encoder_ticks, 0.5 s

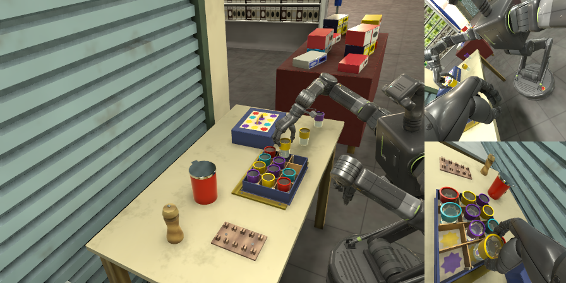R joints 128 49 -100 109 86 -69 47, 522 -166 149, 0 0 -100, 96 27 0, 50, tips 15 13 125, 24 77 125, 6 78 125, -11 43 56, -22 42 51. L joints 119 62 -83 89 139 -108 -74, 402 297 192, 0 0 -100, 47 88 0, 10, tips 14 -35 124, 24 -59 125, 6 -59 125, -10 -40 66, -22 -39 60. Torso joints 194. Base. Camera 814 1123 970, 4 -85 -52, -100 1 -8
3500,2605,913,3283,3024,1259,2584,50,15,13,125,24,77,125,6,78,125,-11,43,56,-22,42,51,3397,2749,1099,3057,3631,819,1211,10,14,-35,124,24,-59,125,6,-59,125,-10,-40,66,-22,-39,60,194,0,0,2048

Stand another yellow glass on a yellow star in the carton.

3451,2617,867,3329,2931,1318,2636,35,16,25,123,23,71,125,6,71,124,-10,43,56,-22,42,51,3397,2749,1099,3058,3631,820,1211,10,14,-35,124,24,-60,125,6,-59,125,-10,-40,66,-21,-39,60,195,0,0,2048
